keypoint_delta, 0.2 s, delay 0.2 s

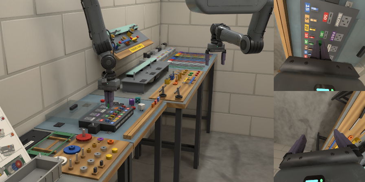R 486 435 2040, 0 100 0, -98 0 -21, 94. L -132 520 1509, 0 100 -1, -94 0 33, 8. Base. Camera 610, 0 29 96, 100 0 0

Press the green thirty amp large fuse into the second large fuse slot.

R500500500 L472519485508501497494501503
